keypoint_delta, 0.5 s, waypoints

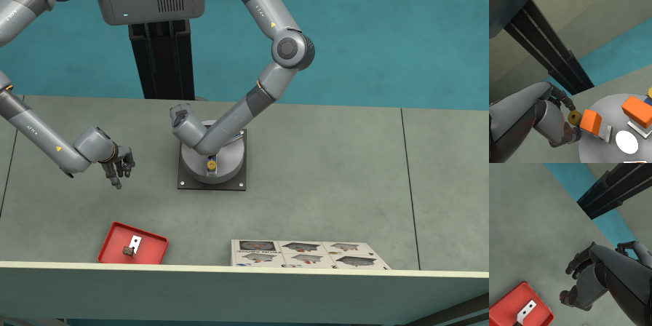R -281 1434 564, 16 85 -50, 14 48 87, 33, tips 16 22 123, 26 72 125, 6 72 124, -13 41 66. L -102 1489 757, 1 100 1, 32 0 -95, 19, tips 17 -22 124, 26 -71 125, 6 -44 75, -13 -40 67. Camera 1641, 4 92 40, 100 -5 0

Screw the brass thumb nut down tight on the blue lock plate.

R501500500500502504499497496t500500500i500500500r500500500 L501501500497499507503499494t500495500i500505500m500500500r500499499
